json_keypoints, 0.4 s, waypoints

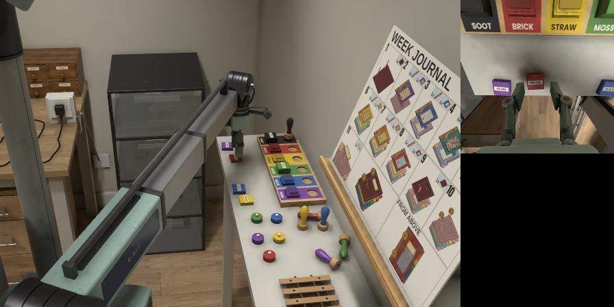R 251 892 897, 0 0 -100, 32 -95 0, 48. Base. Camera 402 -551 1788, -10 84 -53, 99 14 3
{"arm": {"points": [250.3, 892.0, 1017.3, 239.8, 924.0, 897.2, 261.6, 859.5, 897.4]}, "base": [0.0, 0.0, 0.000]}

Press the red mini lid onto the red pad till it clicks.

{"arm": {"points": [246.3, 894.9, 1011.0, 235.4, 927.1, 891.0, 257.2, 862.6, 891.0]}, "base": [-0.2, 0.0, 0.000]}
